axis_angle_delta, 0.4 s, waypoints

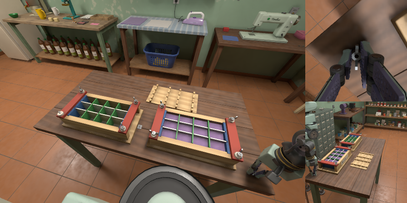R 450 -332 23, 0 0 -100, 61 80 0, 12. Base. Camera 232 21 548, 65 18 -74, 27 -96 0

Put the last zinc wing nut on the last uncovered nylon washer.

position: 0.0 1.2 9.6; gripper: 0.7
base: 0.0 0.0 0.0
